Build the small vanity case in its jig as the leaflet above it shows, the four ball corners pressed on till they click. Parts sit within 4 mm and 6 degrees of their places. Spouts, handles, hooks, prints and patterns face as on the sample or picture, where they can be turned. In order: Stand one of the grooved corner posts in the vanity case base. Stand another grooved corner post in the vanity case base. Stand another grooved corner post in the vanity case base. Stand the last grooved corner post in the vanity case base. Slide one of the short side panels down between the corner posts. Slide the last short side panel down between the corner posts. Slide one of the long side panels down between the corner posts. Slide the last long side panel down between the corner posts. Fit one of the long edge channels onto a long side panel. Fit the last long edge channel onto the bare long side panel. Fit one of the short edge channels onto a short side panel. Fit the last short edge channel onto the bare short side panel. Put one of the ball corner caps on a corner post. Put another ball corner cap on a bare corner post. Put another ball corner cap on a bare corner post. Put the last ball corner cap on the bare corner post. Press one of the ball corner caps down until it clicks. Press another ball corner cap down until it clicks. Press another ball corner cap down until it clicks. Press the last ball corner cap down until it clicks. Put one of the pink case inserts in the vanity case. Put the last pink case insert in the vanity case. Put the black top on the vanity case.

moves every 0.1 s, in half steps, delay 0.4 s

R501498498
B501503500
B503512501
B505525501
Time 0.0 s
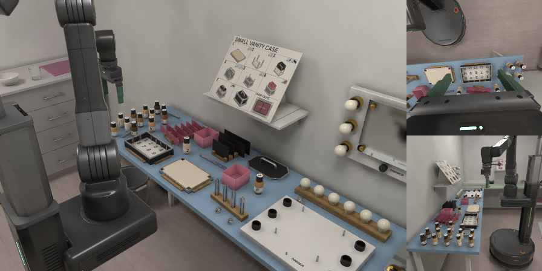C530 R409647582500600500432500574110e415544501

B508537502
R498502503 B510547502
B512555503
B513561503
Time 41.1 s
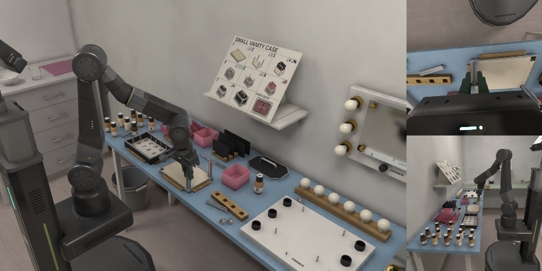C530 R487708532513598512432500573014e408593534

R499524502
R499524502
hold
hold
R500508500500500500513
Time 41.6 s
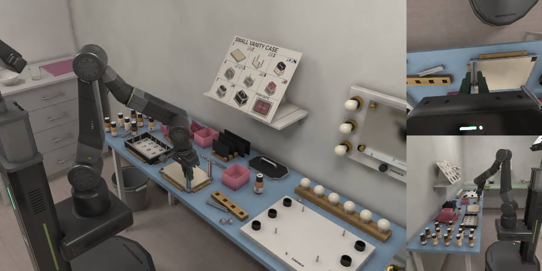C530 R487709532513598512432500573014e409593534

R498500499
hold
R497498500
R499498502
hold
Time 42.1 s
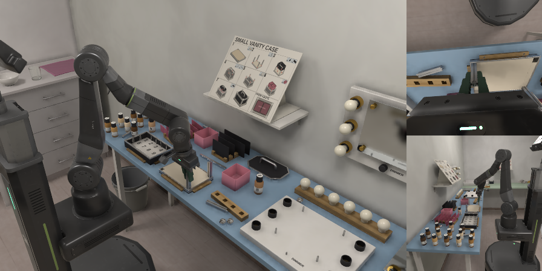C530 R487710532513598512432500573014e409593534

hold
hold
R500478500
R500456500
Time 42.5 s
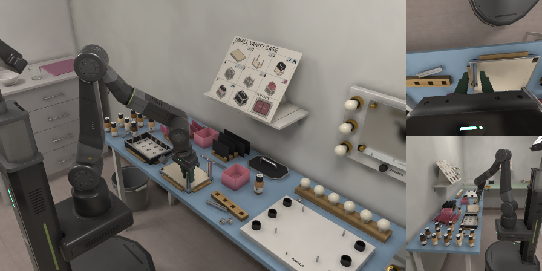C530 R487710532513598512432500573027e409593534

R500440497499504502500
R505438493497508505500
R518448481493518510500
R530466467490530515500
R533484462486540520500
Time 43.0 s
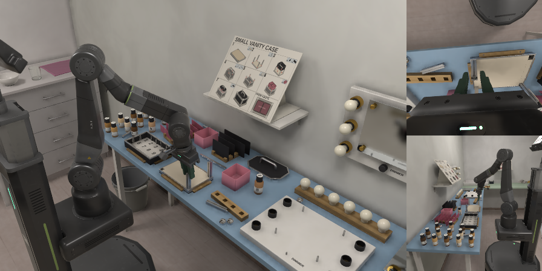C530 R487704532513598512432500574027e406593533

R531492466484548526500
R532496464488552528500
R537500460489552529500
R533508462492552529500
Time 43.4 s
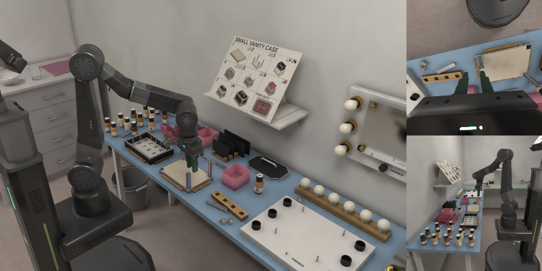C530 R492695527506600505446499584027e406593533

R529514469495552531500
R522522476498550530500
R518530481501548530500
R515538486504550529500
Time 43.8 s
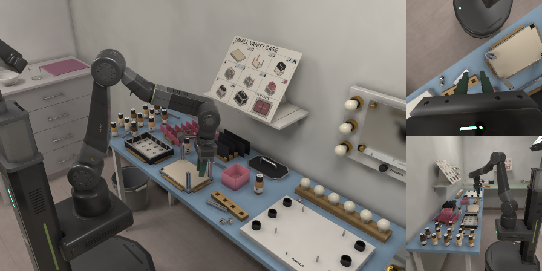C530 R499694519485599498481499598027e423597533

R511546491507550529500
R507552497511548527500
R503552502511544522500
R500540503510536517500
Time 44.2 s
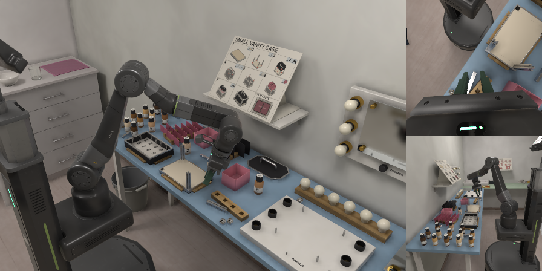C530 R504700514463593507518500598027e442605530

R498526503506524512500
R498512503504512505500
R499504502
hold
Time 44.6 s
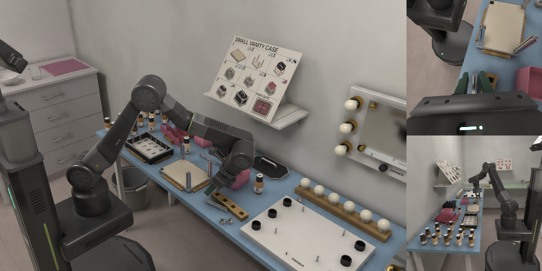C530 R506710513453584526547500588027e456615523

hold
R496512499500498500500
R494526498
R496534499
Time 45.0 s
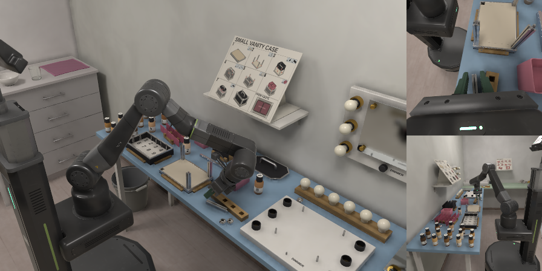C530 R506713514452581534557500582027e459618521

R496532499
R497530500
R498524499
R498512499
hold
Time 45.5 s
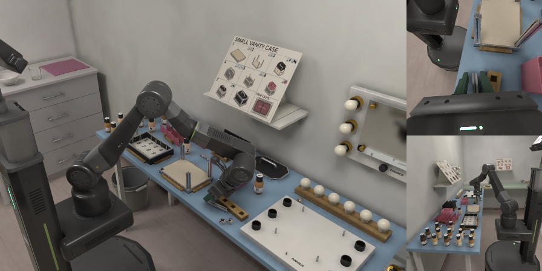C530 R506717513452581534557500582027e461620521

hold
R499498502500498500473
hold
hold
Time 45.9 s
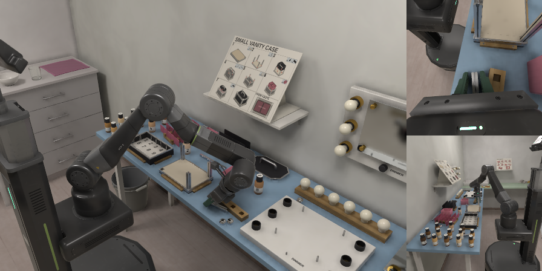C530 R505723513451581534557500582027e463622520

hold
hold
hold
hold
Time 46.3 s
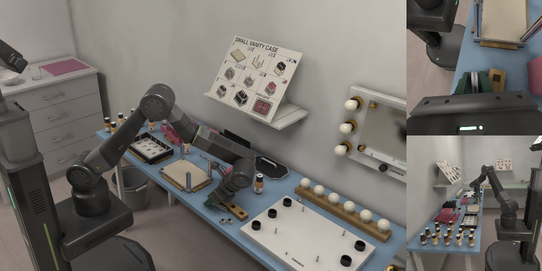C530 R506723513451581533556500583022e463622520

hold
R487500508498516499500
R477500516498530499500
R472500519500534500500
R476500517502530501500
R485500511500518500500
hold
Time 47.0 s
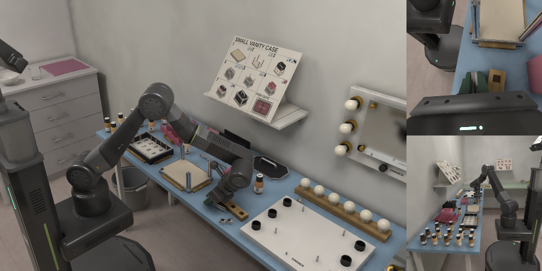C530 R505723514453581535559500581014e462621520

hold
hold
R499500502500500500514
hold
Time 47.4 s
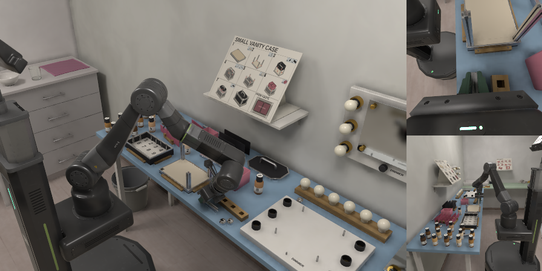C530 R500723517461581544575500567014e457617519

hold
hold
hold
hold
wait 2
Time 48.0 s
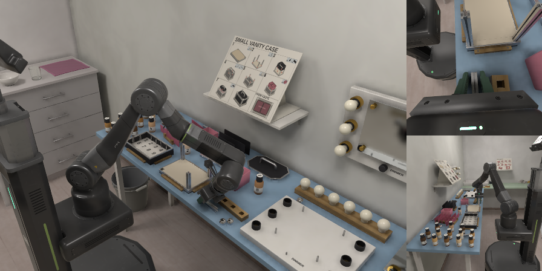C530 R500723517461581544575500566028e457617519

R508496489
R520494475
R528496466
R531500463
R527502468
R519502477
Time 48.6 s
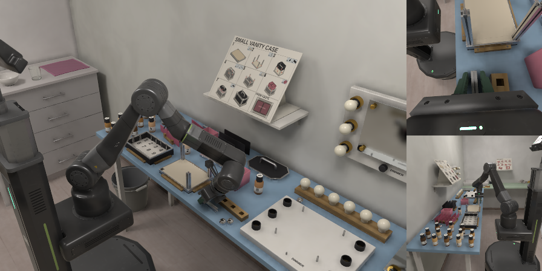C530 R502723516461581544575500567028e457617519

R509500487
hold
hold
hold
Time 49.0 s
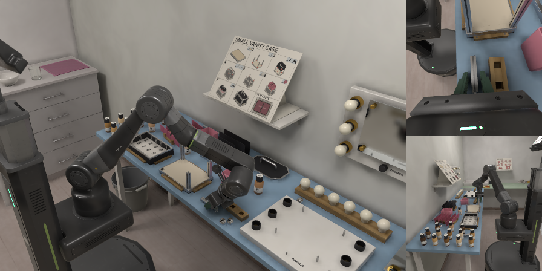C530 R508723509461581544575500567028e461621515

R499500502500500500473
hold
hold
hold
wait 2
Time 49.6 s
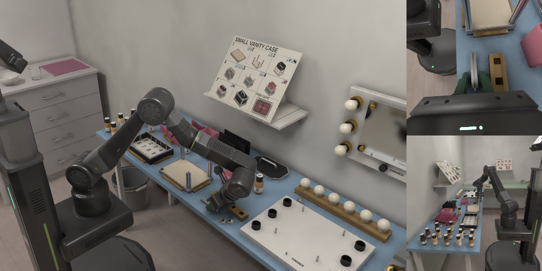C530 R509723508461581544575500567028e462623514

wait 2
R498480499
R497460500498500499500
R494444505496500495500
R488436514493500493500
R478422521490500490500
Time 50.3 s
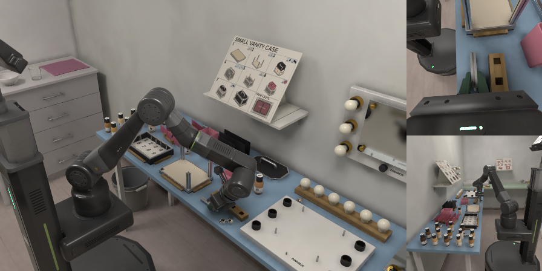C530 R509723508461581544575500567014e462623514

R469412530486500488500
R464412538485500487500
R456418545485500487500
R452430552485500487500
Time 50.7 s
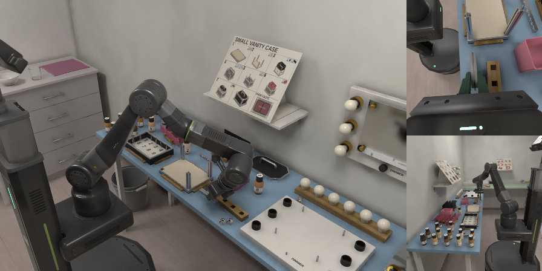C530 R507711509464584541575500566014e456616516

R447440556481498485500
R446454557471498475500
R444464559462500467500
R441474561461500465500
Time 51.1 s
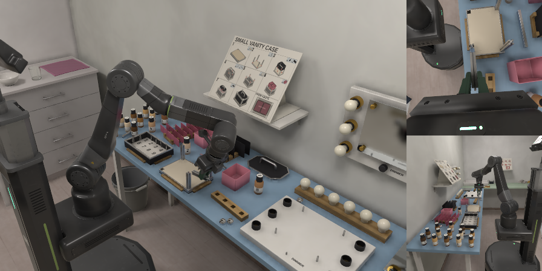C530 R501695517471590532575500566014e437603525

R437480566462498467500
R435488569464498468500
R434494571466498469500
R436502570466500469500
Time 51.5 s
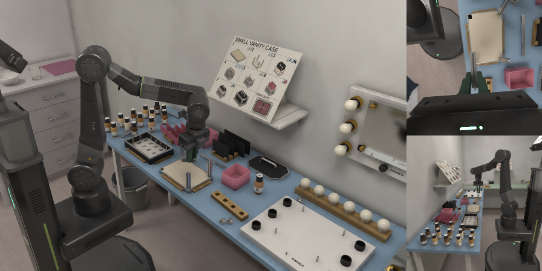C530 R488685530491599509575501567014e411594533

R439506567462500467500
R447510558460498463500
R455516551460498463500
R455530551467498470500
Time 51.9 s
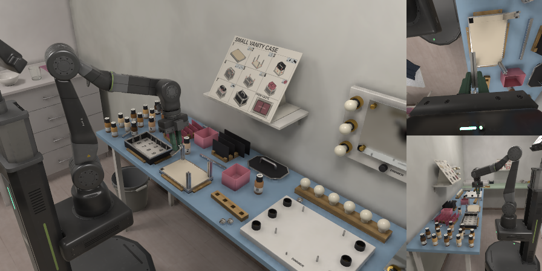C530 R474683545515597481574502567014e386591531

R452544555474500477500
R460560543476500478500
R472568529476500478500
R485560514480500483500
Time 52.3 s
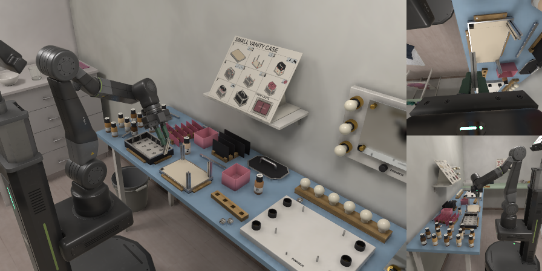C530 R463685557540580456573501568014e384591527

R494542505488502489500
R498522499493502495500
hold
hold
